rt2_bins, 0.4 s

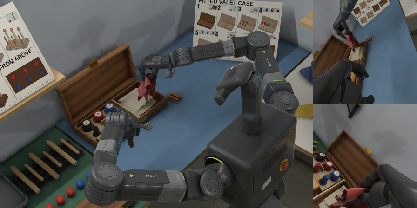R 631 -116 200, 36 13 -92, 85 37 38, 0, tips 14 35 125, 24 47 125, 6 48 125, -10 43 56, -22 42 51. L 431 158 182, 0 0 -100, -53 85 0, 43, tips 15 -18 124, 24 -76 125, 6 -76 125, -10 -40 66, -21 -40 59. Base. Camera -484 926 1496, 51 -51 -69, -73 -68 -5

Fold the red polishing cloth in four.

0 88 122 127 118 148 179 255 128 128 128 128 128 128 128 128 128 128 128 128 128 128 128 128 128 128 128 128 128 140 128 128 128 128 128 128 128 128 128 128 128 128 128 128 128 128 128 128
